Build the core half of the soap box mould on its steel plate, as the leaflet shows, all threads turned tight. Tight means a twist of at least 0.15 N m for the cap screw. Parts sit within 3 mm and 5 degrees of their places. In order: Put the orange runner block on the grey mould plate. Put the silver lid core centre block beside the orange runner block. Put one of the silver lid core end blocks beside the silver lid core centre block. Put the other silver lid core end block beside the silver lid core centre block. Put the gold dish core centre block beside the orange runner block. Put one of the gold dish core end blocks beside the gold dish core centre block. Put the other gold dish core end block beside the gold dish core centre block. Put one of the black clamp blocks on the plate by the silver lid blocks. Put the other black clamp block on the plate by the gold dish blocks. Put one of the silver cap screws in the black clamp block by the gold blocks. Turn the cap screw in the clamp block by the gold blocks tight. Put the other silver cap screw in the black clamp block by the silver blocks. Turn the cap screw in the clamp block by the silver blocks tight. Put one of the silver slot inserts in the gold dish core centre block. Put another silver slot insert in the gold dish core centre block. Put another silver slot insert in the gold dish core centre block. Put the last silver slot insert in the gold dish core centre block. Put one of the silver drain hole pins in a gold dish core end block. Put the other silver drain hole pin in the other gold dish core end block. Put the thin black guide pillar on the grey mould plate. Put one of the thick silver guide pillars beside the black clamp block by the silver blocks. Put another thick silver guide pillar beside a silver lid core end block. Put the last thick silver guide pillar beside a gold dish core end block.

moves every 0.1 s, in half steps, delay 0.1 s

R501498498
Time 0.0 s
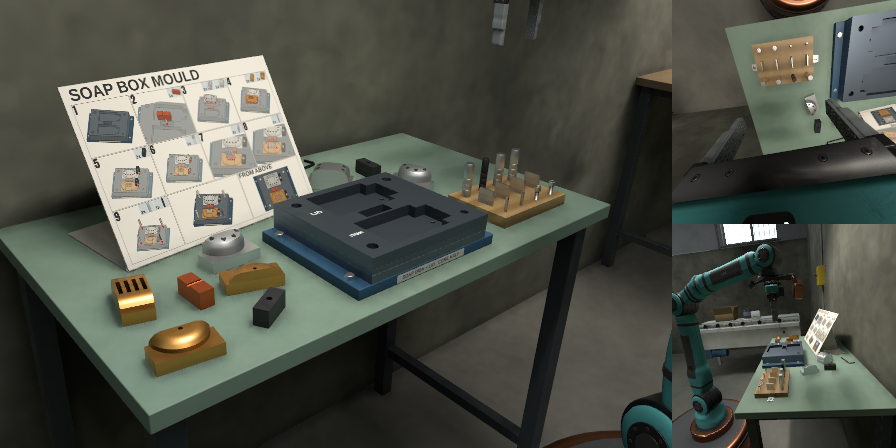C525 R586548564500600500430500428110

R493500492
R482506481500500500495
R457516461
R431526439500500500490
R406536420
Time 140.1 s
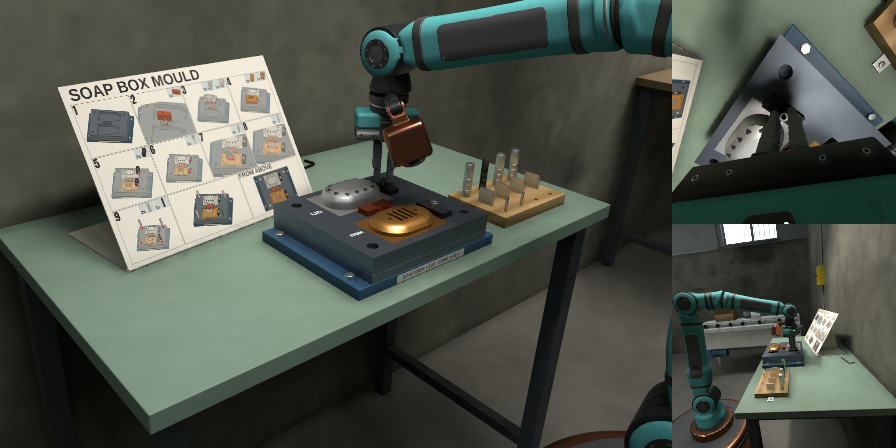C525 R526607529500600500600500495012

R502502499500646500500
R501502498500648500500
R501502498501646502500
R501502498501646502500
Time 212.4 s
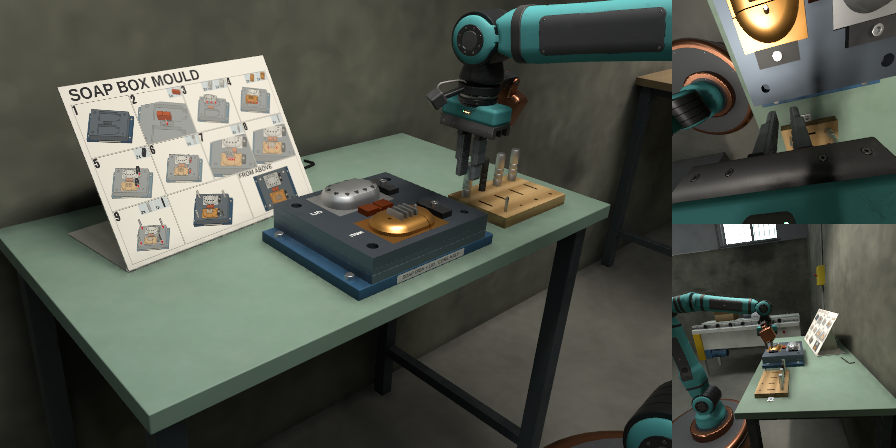C525 R564599518500600500435500576018

R614554580
R590564562
R561570542
R536564520
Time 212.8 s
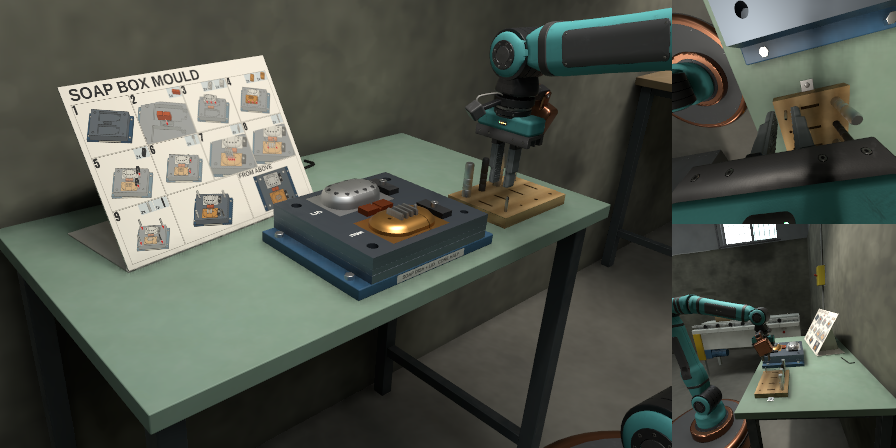C525 R581608530499600499435500576021

R517550507
R507532502
hold
hold
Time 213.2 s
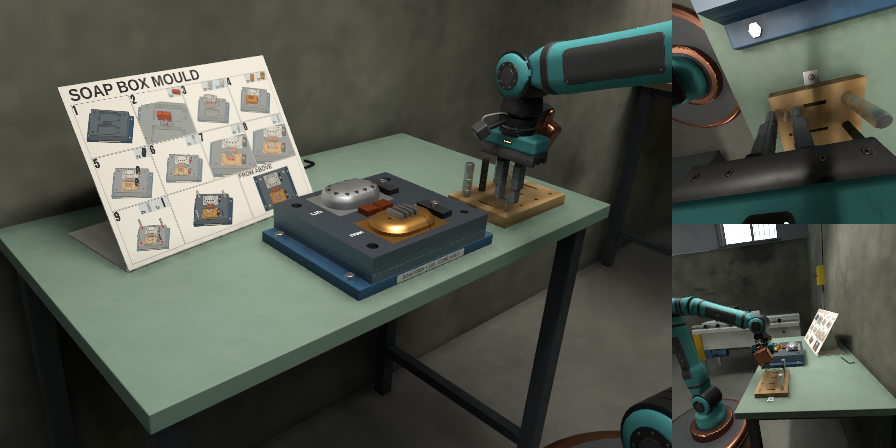C525 R584616532500600500435500576021

hold
hold
R501498498500500500479
hold
hold
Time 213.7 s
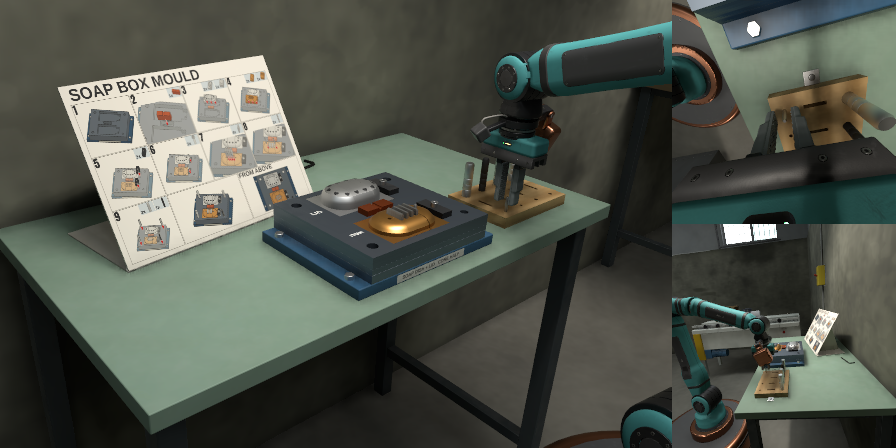C525 R584616532500600500435500576010

hold
R500496500
R500482500
R499466498
R493438492
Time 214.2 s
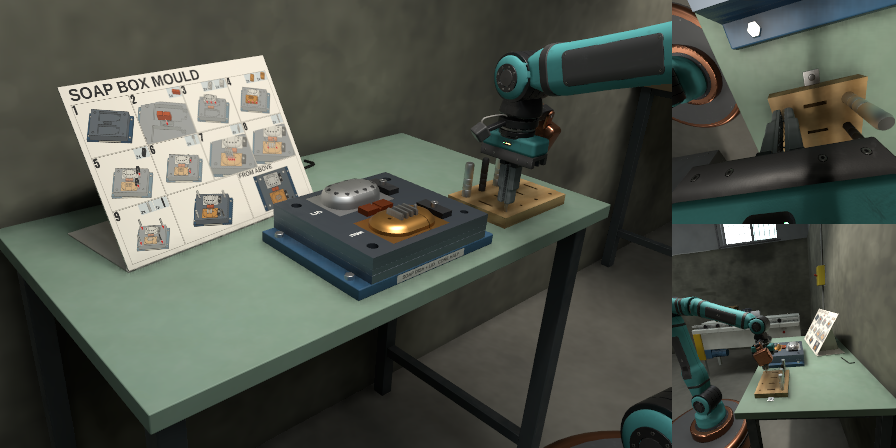C525 R584616532500600500435500576005

R480418483
R453406462
R423406440
R398416420
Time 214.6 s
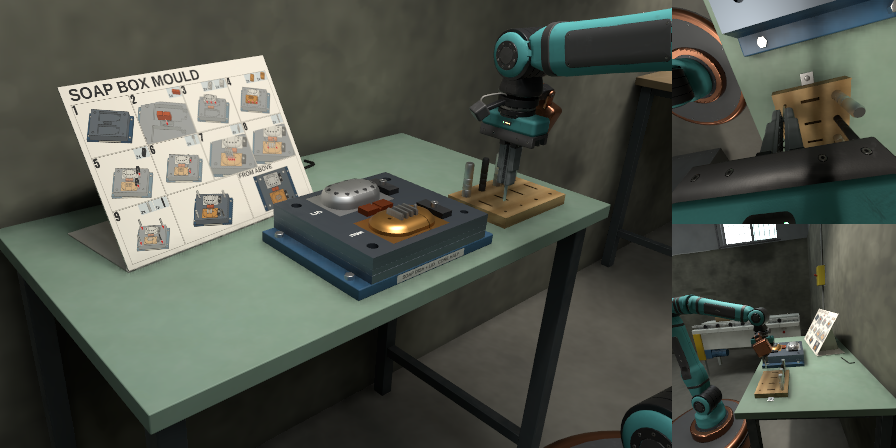C525 R581604530500600500435500576005

R385428410
R377438406
R376444402
R374446403
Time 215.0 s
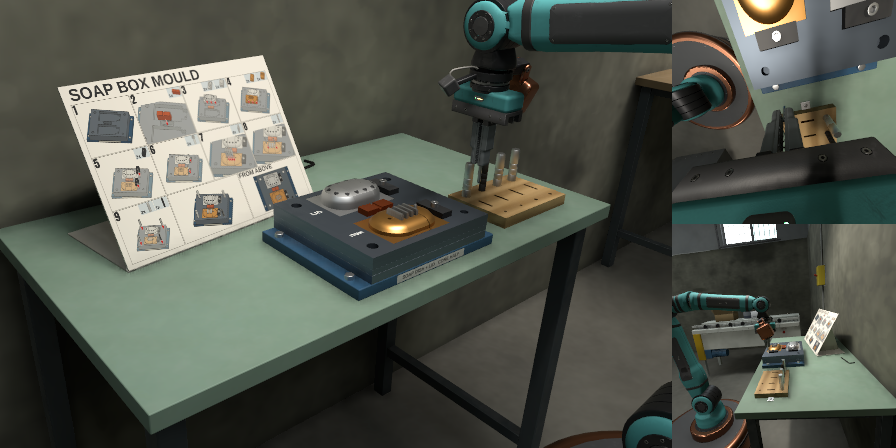C525 R564592517501600501435500576005

R376450402
R376462404
R380478407
R390506414
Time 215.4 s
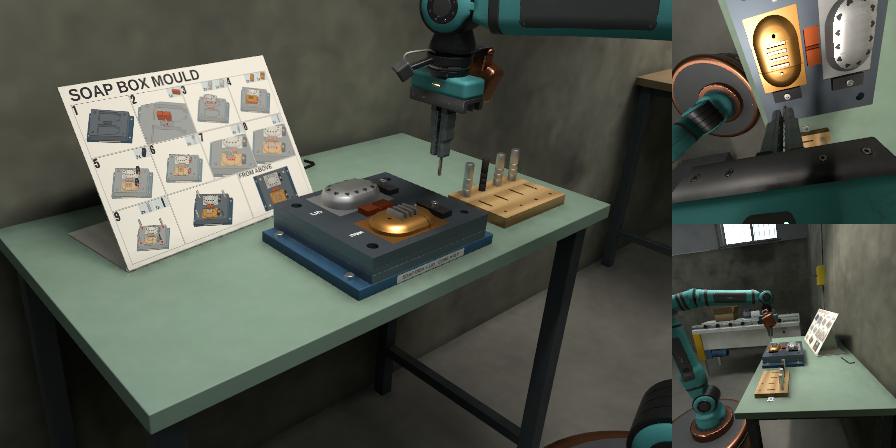C525 R543584501501600501435500576005

R406534426
R436556448
R463566469
R483556486
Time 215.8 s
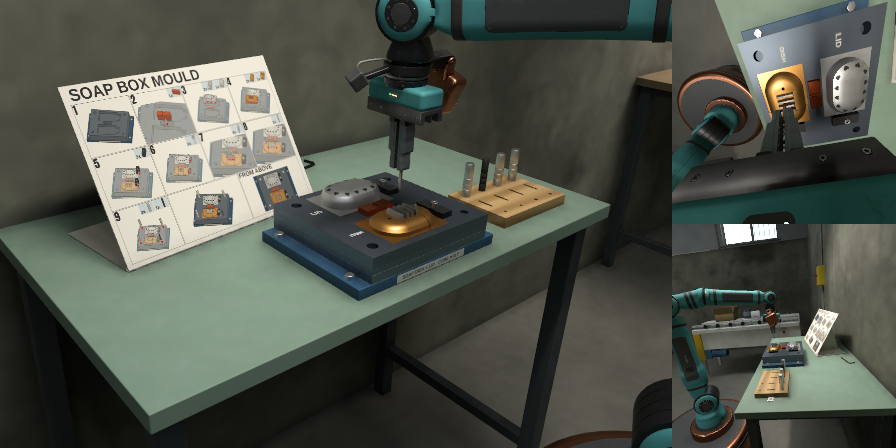C525 R527587489500600500435500576005

R496540495
R499522498
hold
hold
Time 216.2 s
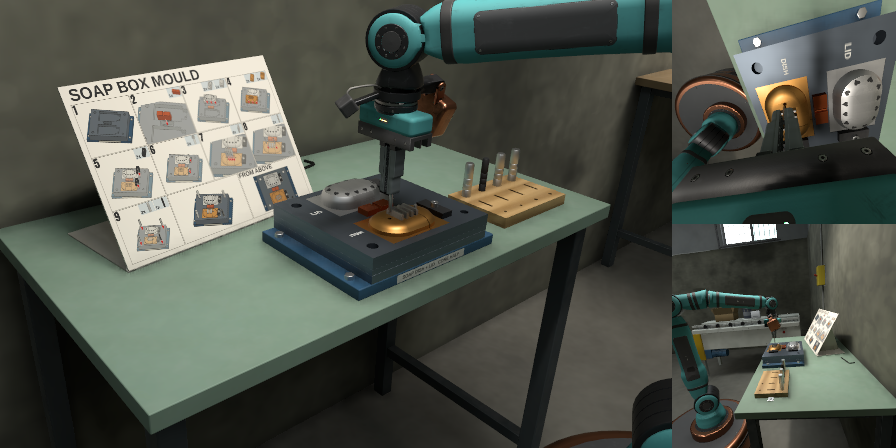C525 R525595487500600500435500576005

hold
hold
R502502499
R502506501
R502510501
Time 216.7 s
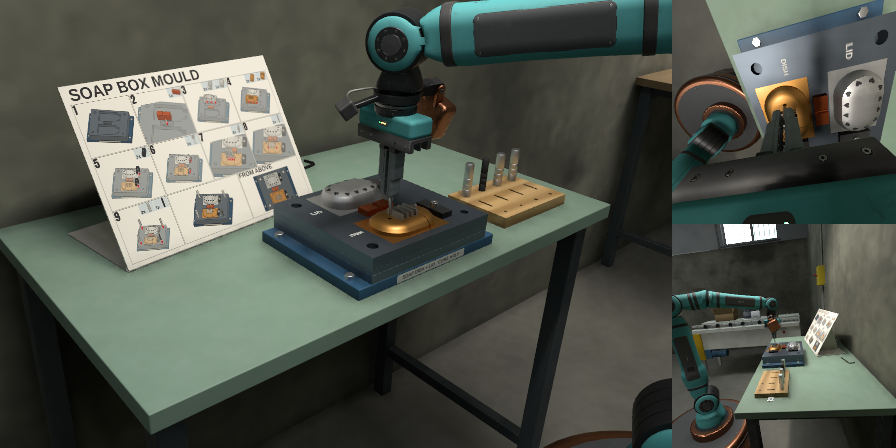C525 R525596487500600500435500576005

R502514499
R502520499
R502528499
R502536499
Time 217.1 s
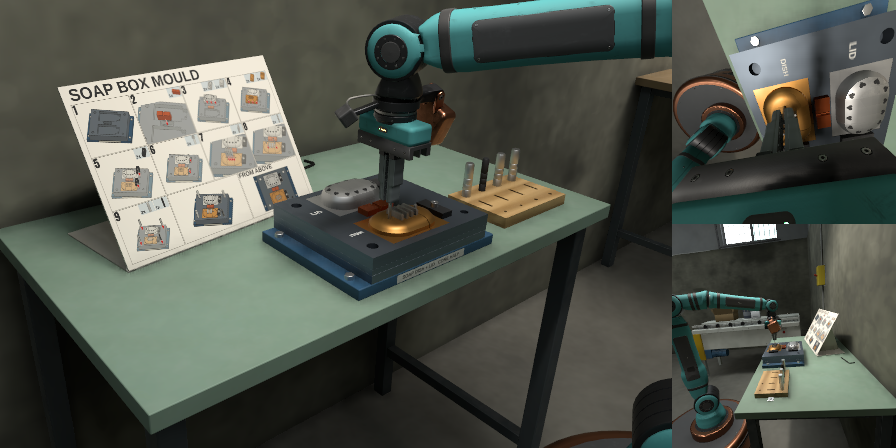C525 R525599487500600500435500576005

R502540499
R502536499
R502528499
R502516499
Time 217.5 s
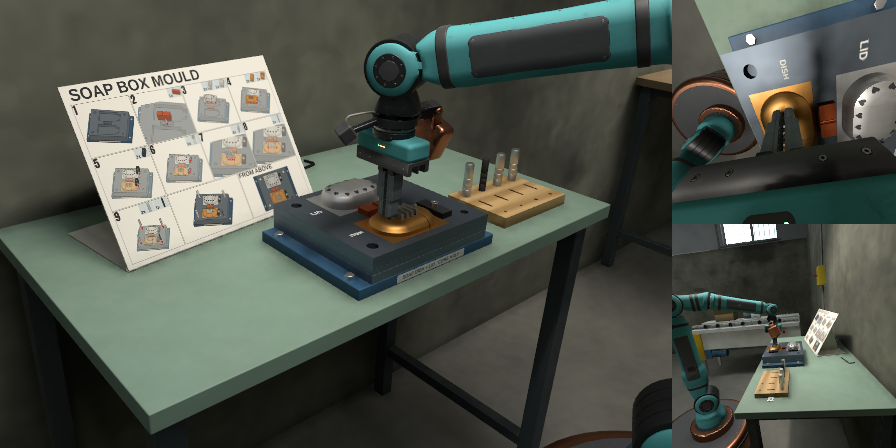C525 R525605487500600500435500576005

hold
hold
R502502499498500501510
hold
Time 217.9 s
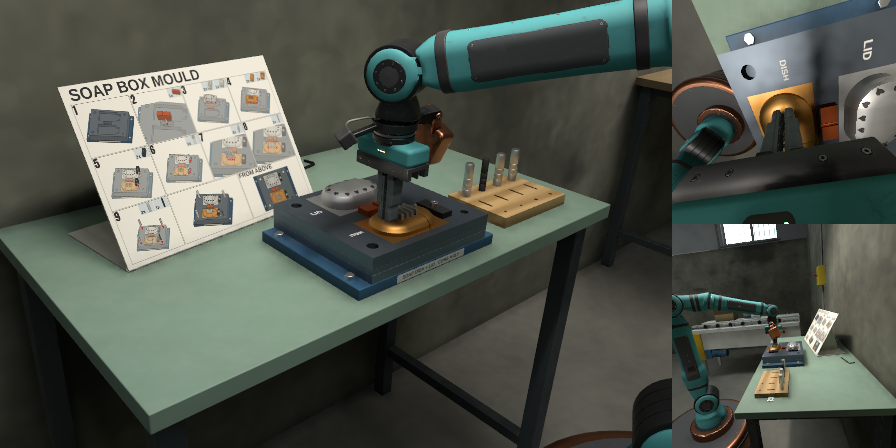C525 R525606487500600500435500576008

hold
hold
R502498499
R502484499
R505466503
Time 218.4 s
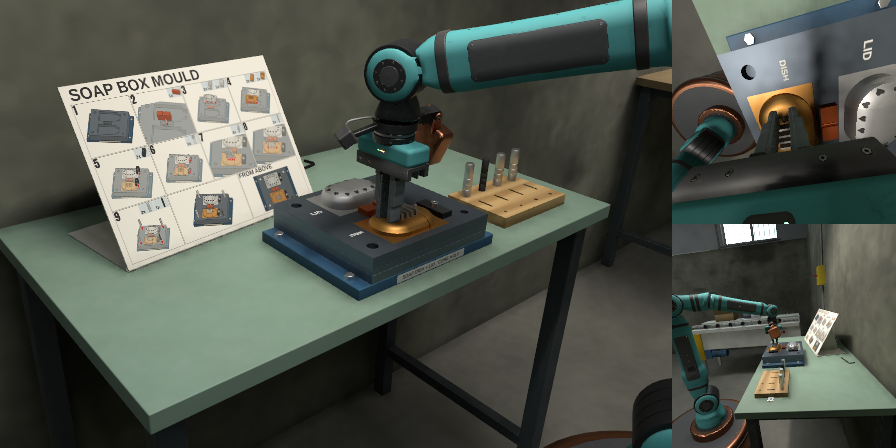C525 R525607487500600499435500576015

R518438519
R538420543502500499504
R561422577
R582436605502500499505
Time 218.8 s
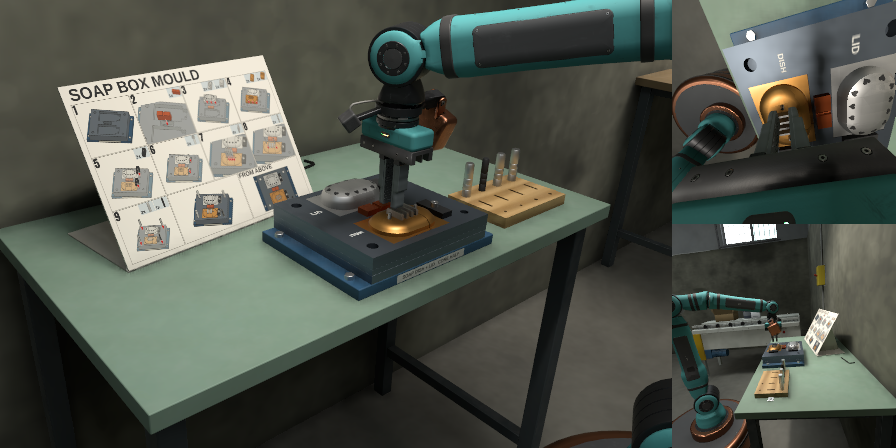C525 R527599490500600499435500576016

R596454623
R602468630500500500503
R604476634
R604478635502500499503
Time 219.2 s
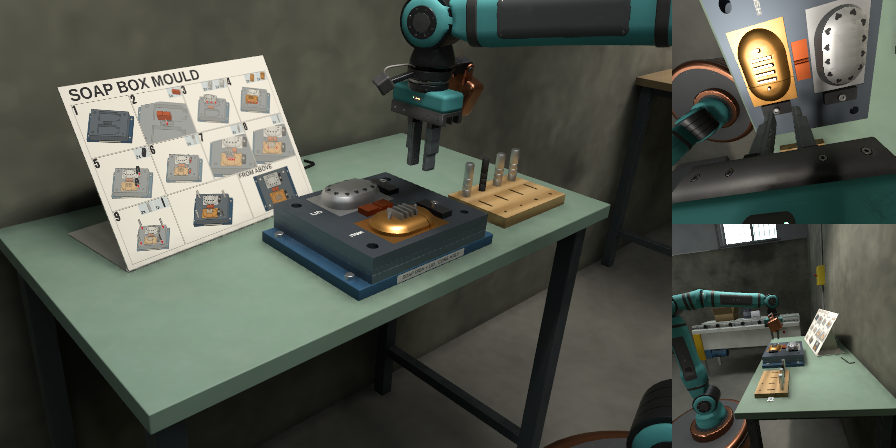C525 R541590508499600499435500576024

R606480635
R606482633
R603490632
R600500628502500499504
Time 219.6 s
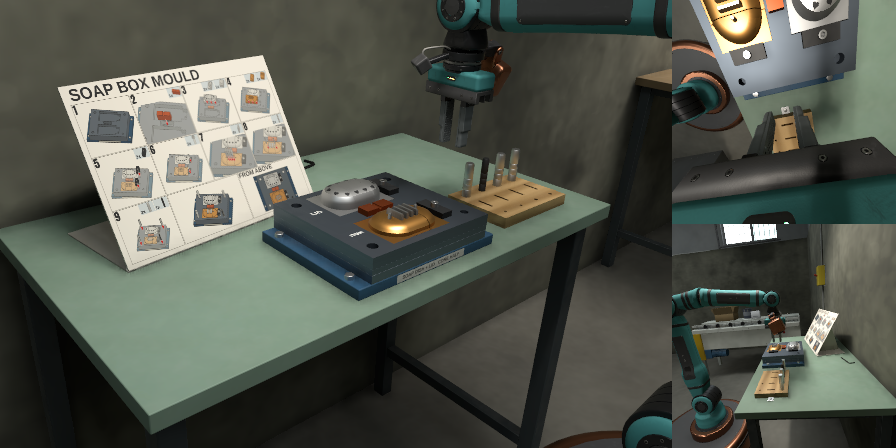C525 R558587531499600499435500576027

R593524620
R585546608
R568574586503500497500
R550592562
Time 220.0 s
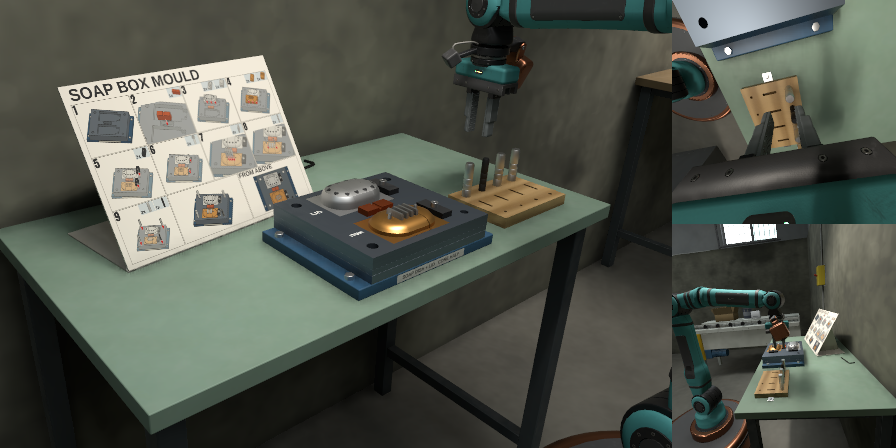C525 R573590551499600499435500576031

R530596537
R514588517
R506566505
R502544499
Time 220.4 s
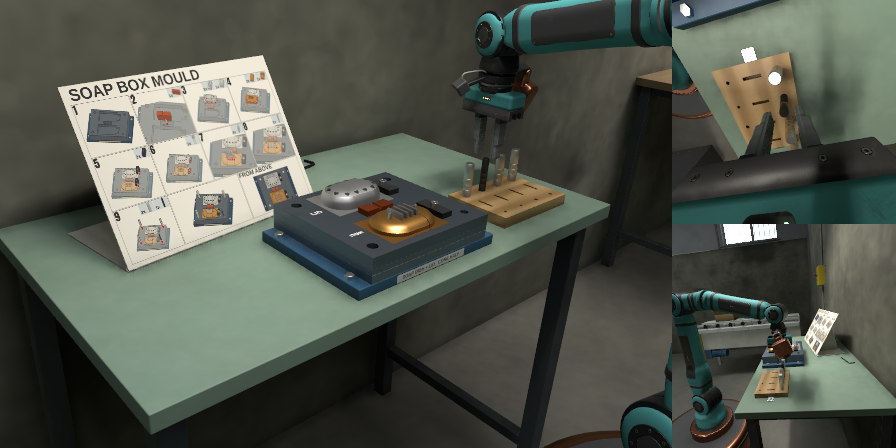C525 R579605559500600500435500576031

R501522498
hold
R499502498
hold
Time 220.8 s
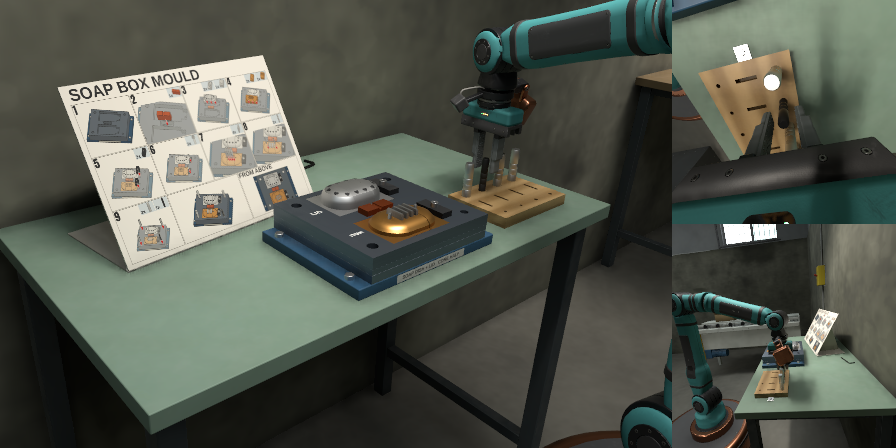C525 R579610559500600500435500576031

hold
hold
R501498498500500500469
hold
hold
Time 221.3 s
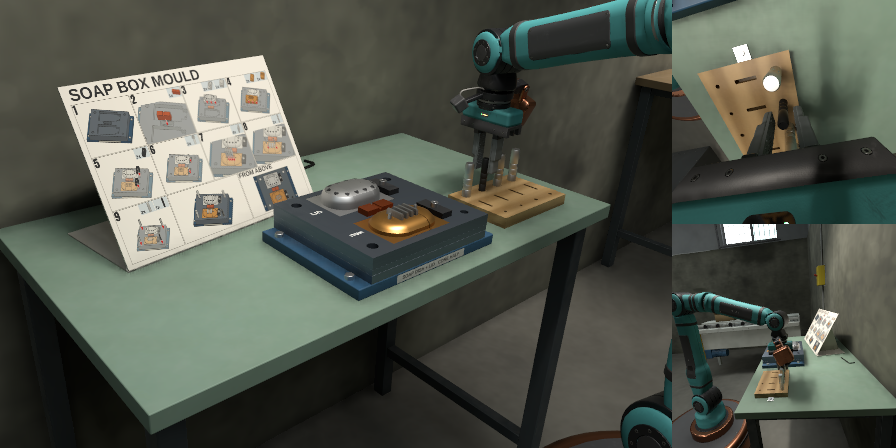C525 R579611559500600500435500576016

hold
R499494498
R499482498
R499464498
R501434498
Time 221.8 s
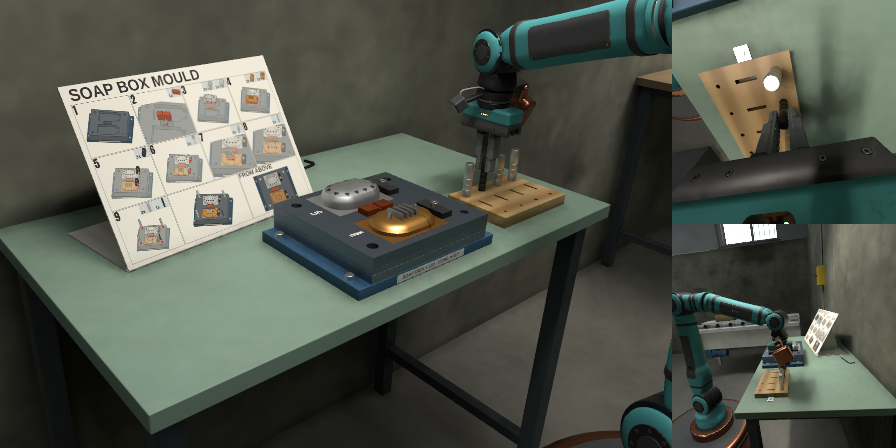C525 R579610559500600500435500576013

R500408492
R491384471
R481374443
R468386409
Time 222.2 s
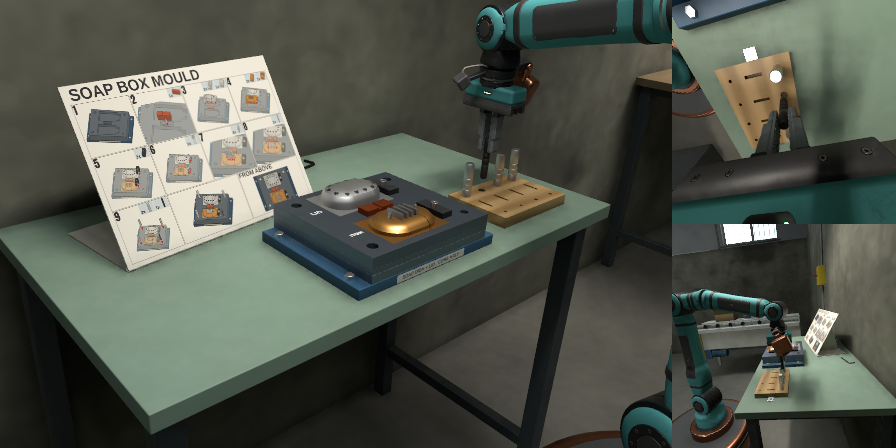C525 R579598558500600500435500576013

R457408381
R449438361
R446462349
R445484347
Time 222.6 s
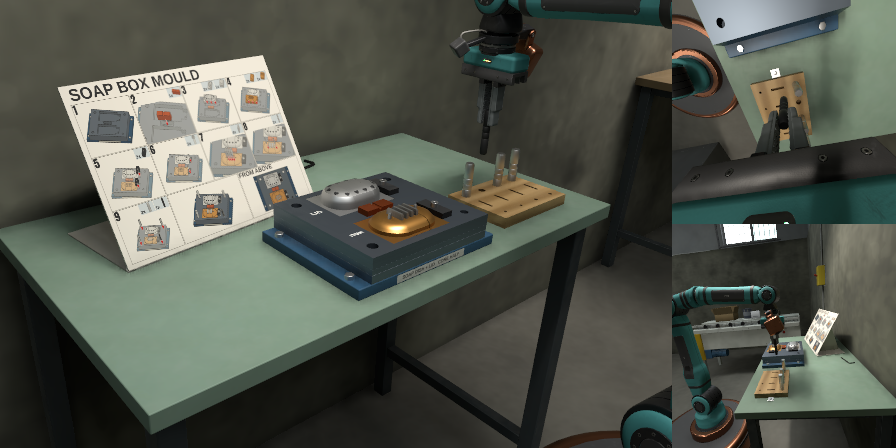C525 R573581541500600501435500576013

R446502351
R452528364
R458548383
R470564417
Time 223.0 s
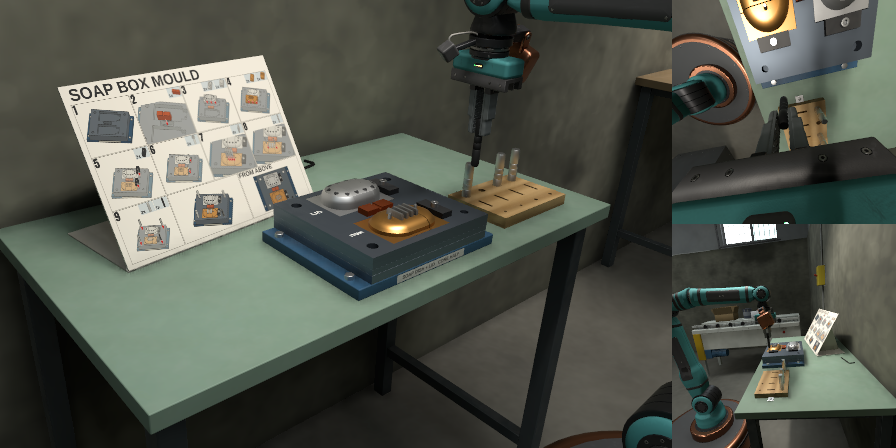C525 R564580517501600501435500576013

R482568449
R493558477
R499540490
R501520498
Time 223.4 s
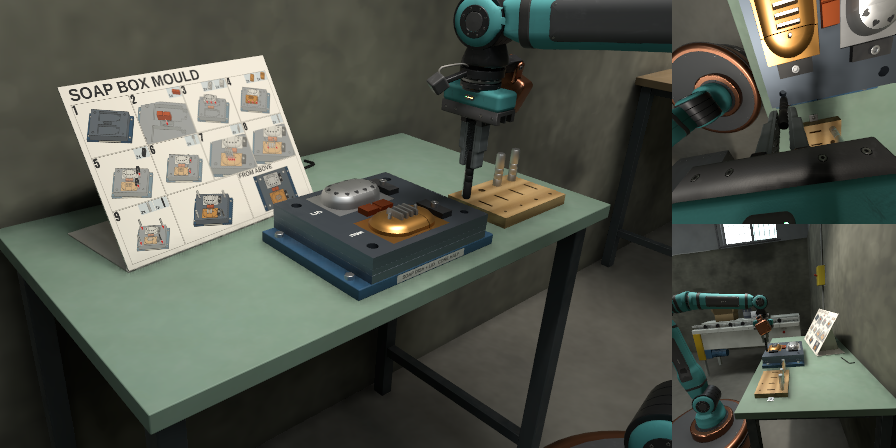C525 R560591507500600500435500576013

R501508498
hold
hold
hold
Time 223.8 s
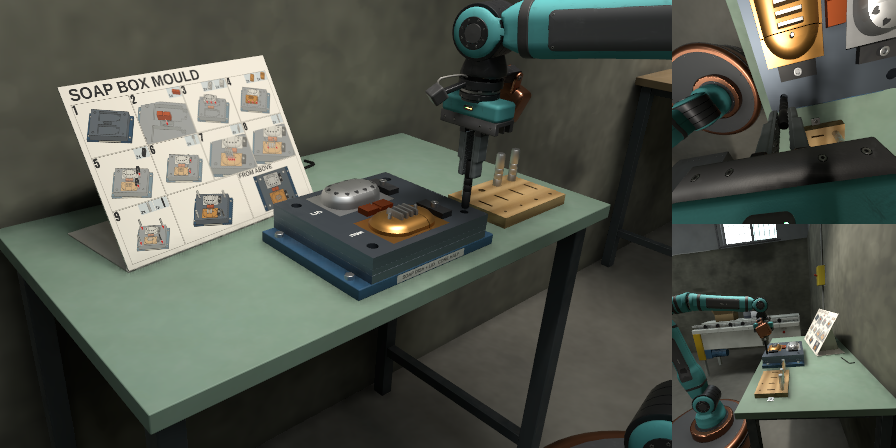C525 R560594506500600500435500576013

R502500499
R500504500
R500510500
R499514498
R501522498
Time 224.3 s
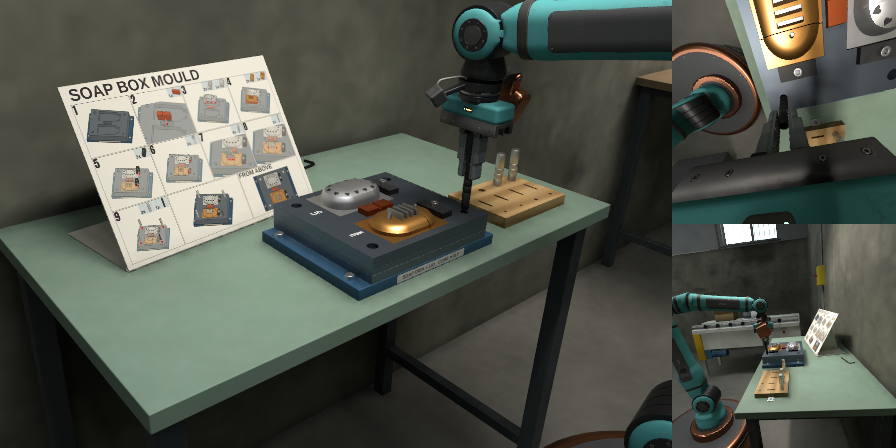C525 R559595506500600500435500576013

R501526498
R502528499
R502524499
R502514499
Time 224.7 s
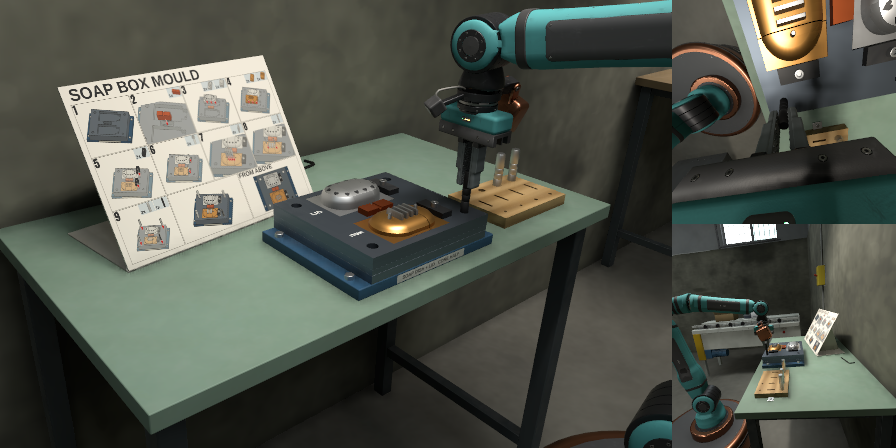C525 R559599506500600500435500576013

hold
hold
R501502498502500499512
hold
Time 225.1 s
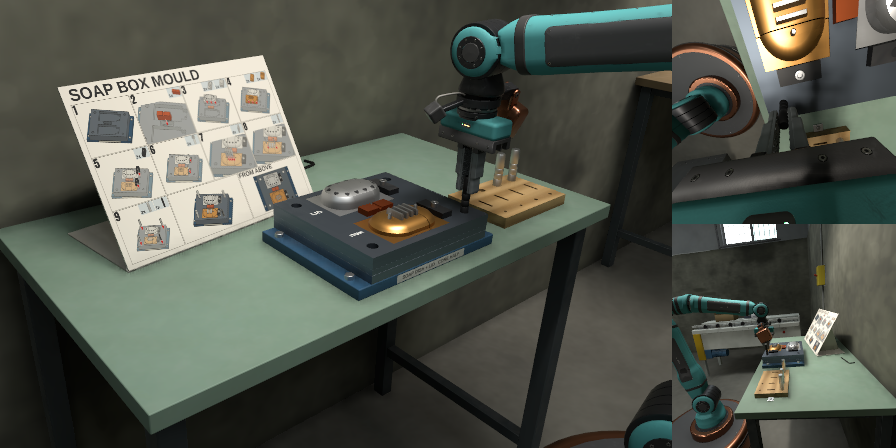C525 R559601506500600500435500576013

hold
R502498499
R502494499
R502484499
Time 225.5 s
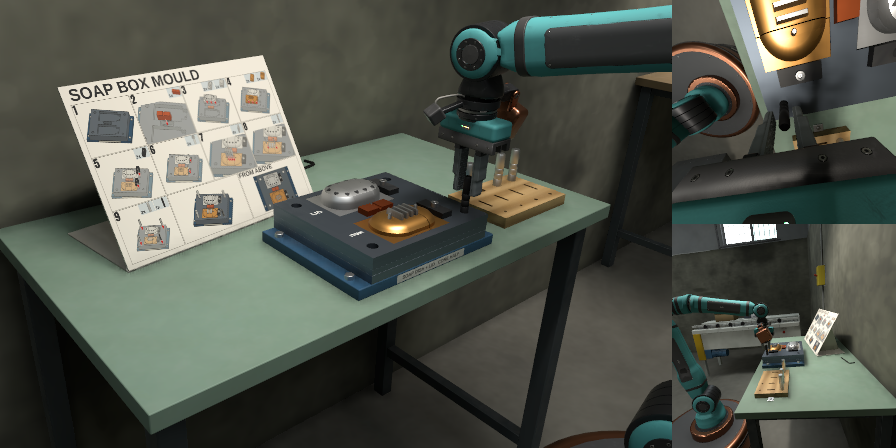C525 R559601506500600501435500576025

R502468499
R502446501
R507428508
R521418533
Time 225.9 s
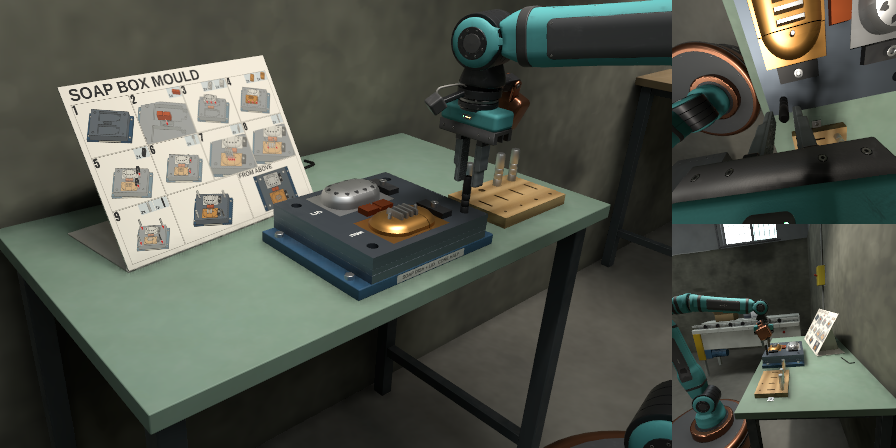C525 R560596506500600501435499576025

R538416564500500500503
R556432596
R567452617498500501505
R575474630
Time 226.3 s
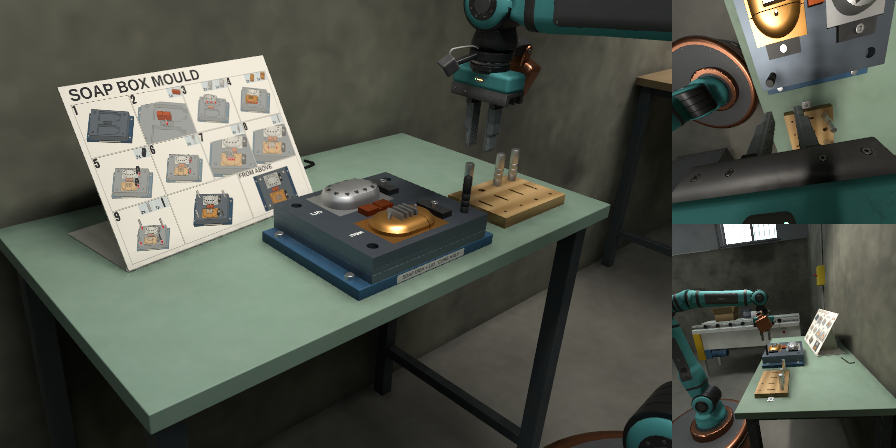C525 R566583517500600501435499576030

R579486635
R579492635
R579496635502502499503
R578502633
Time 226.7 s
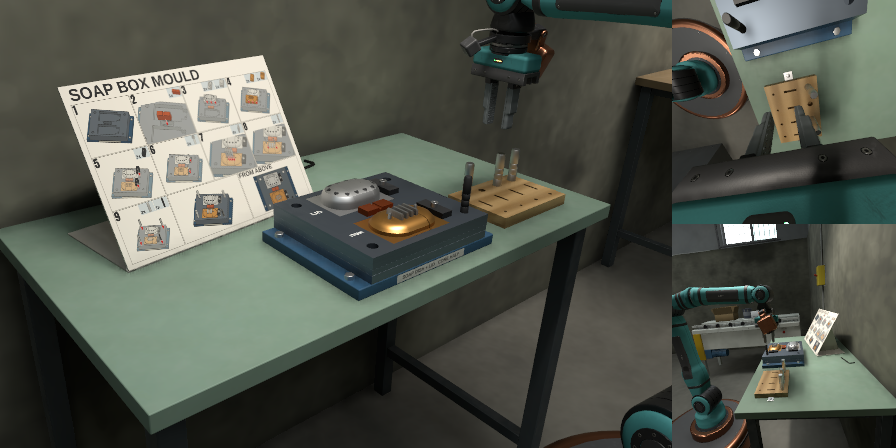C525 R578581539499600500435500576033

R578510631
R573526624
R567540616501500498503
R558562599
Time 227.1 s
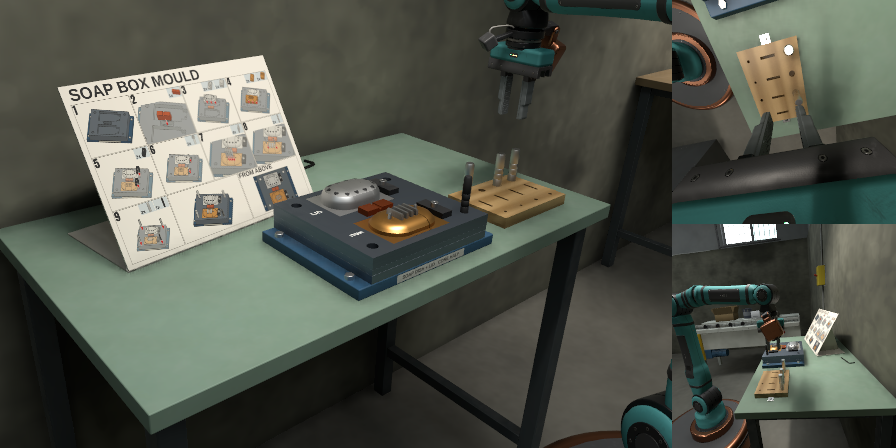C525 R590583561499600500436500577036

R548578582
R535594558
R521600535
R511594515
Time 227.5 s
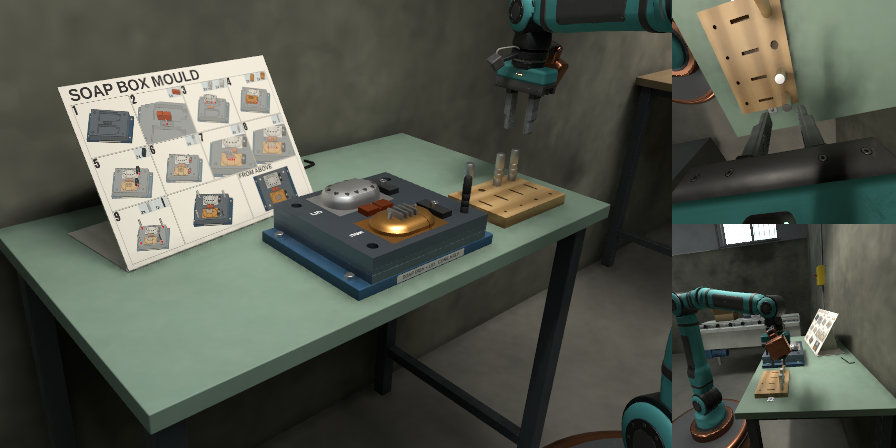C525 R598596574500600500436500577036

R503578503
R502556499
R499536498
R499518498
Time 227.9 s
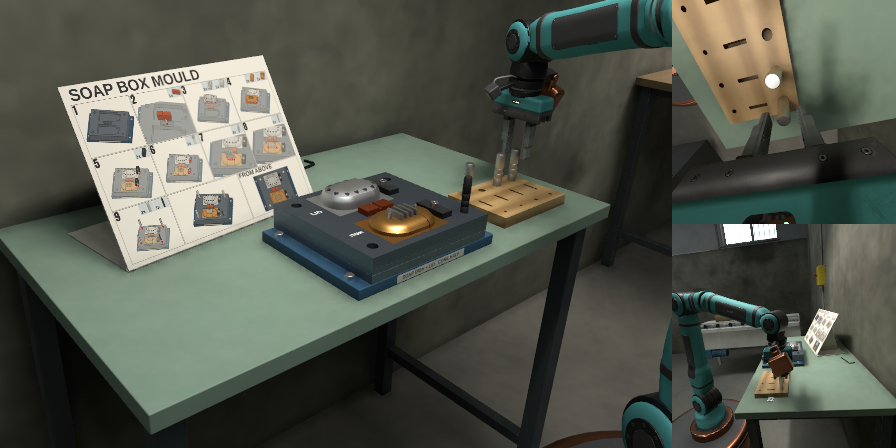C525 R598609575500600500436500576036

hold
hold
hold
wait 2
R501496498500500500464
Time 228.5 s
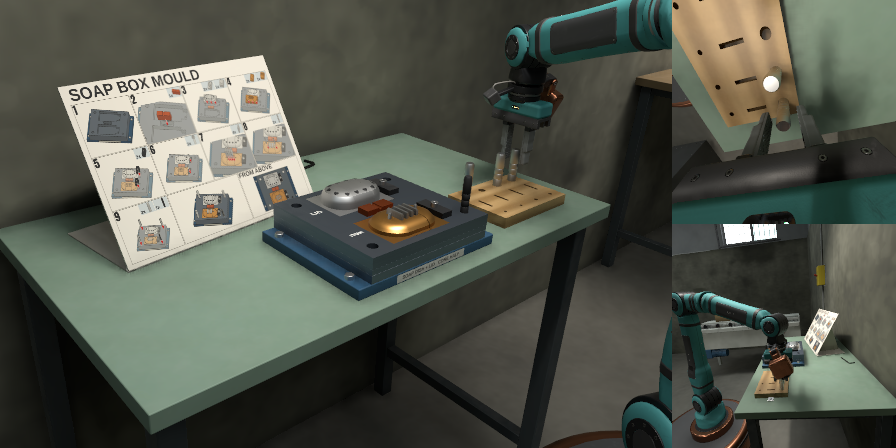C525 R598611575500600500436500576036

hold
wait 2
R499496498
R499484498
R499466498
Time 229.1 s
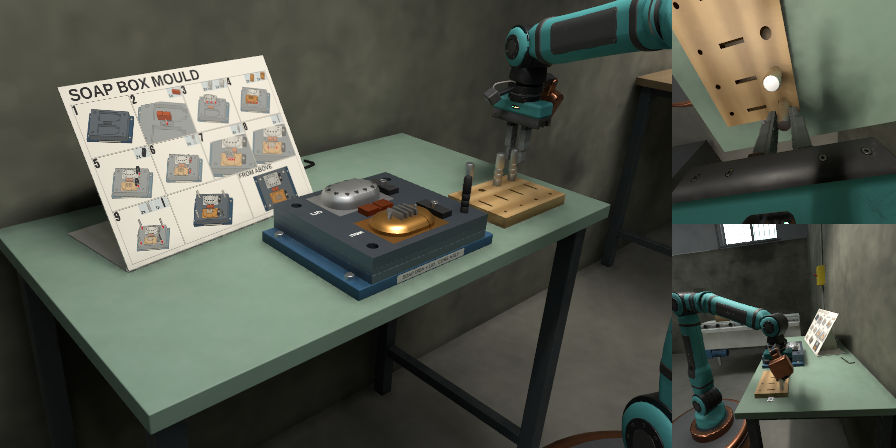C525 R598611575500600500436500576017

R501438496
R498414494
R484388490
R465376481
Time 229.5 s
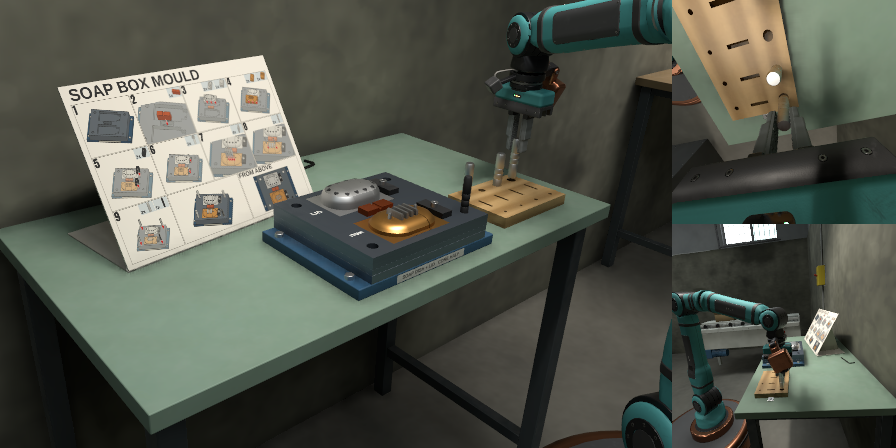C525 R598603575500600500436500577017

R431382467
R404400452
R379430441
R367454434
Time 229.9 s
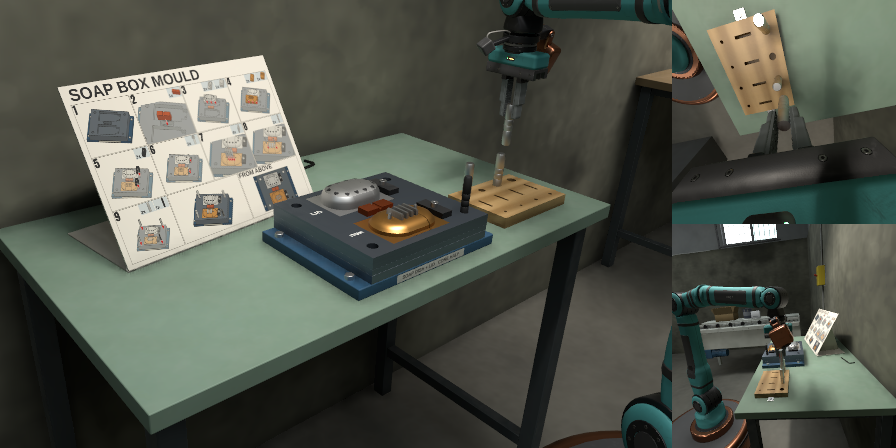C525 R589584571501600500436500577017

R360478432
R357492429499500502500
R357502429
R357504429
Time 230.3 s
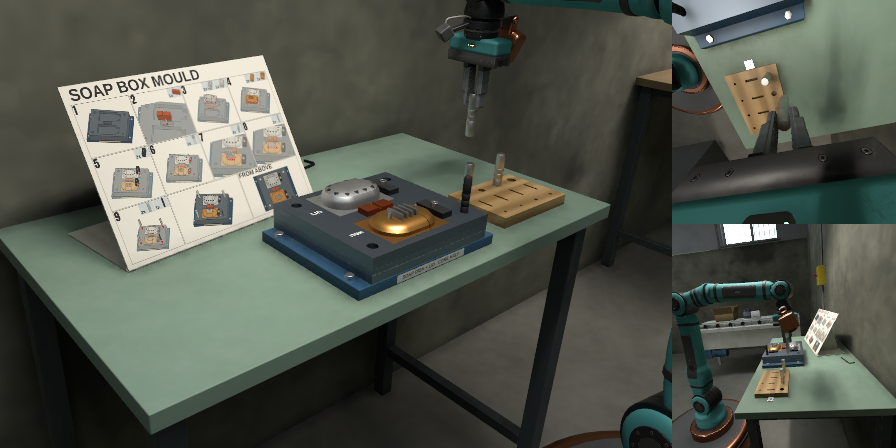C525 R567579561501600500436500576017

R359508430
R362516433
R377532439
R394546449
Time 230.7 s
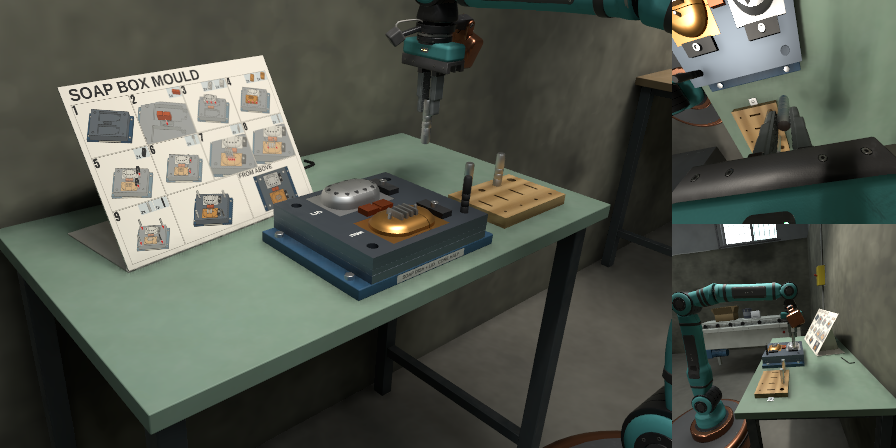C525 R544580550500600500436500577017

R428556463
R458560477
R482550489
R494536495
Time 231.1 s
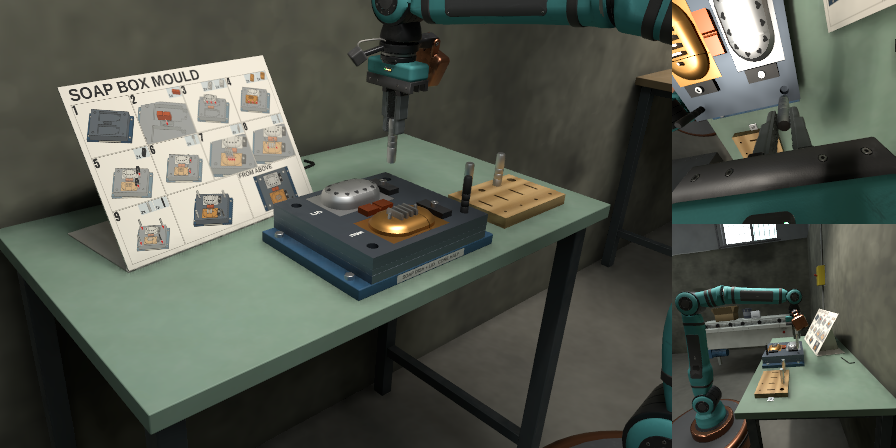C525 R530589543500600500436500576017

R499520498
hold
hold
hold
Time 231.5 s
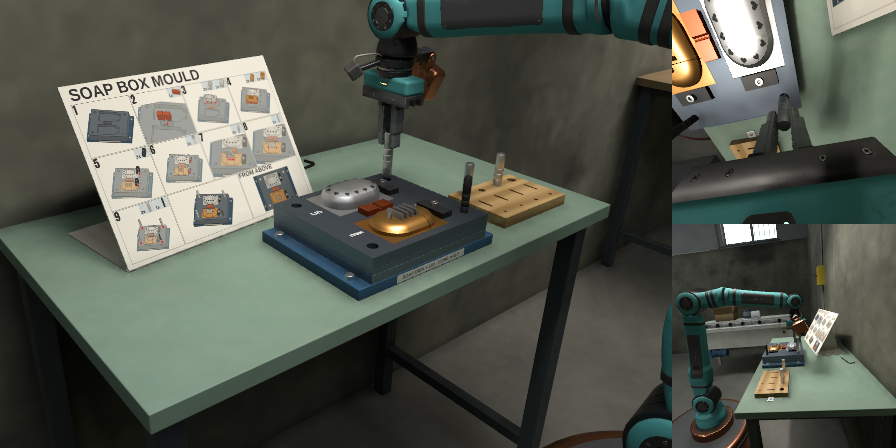C525 R529594542500600500436500576017

hold
R502500499502500499500
R500502500
R500508500
R500512500
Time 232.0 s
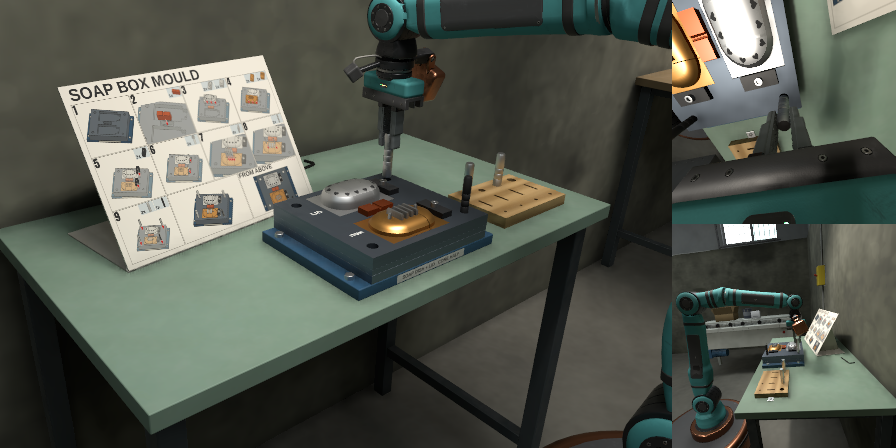C525 R529594542500600501436500576017

R502520499
R501526498
R501528498
R501524498
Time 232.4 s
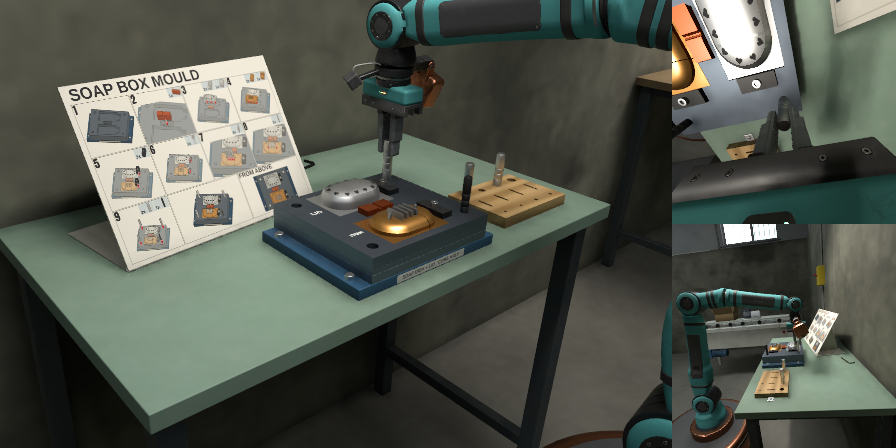C525 R529598542500600501436500576017

R502514499
hold
hold
R502500499500500500512
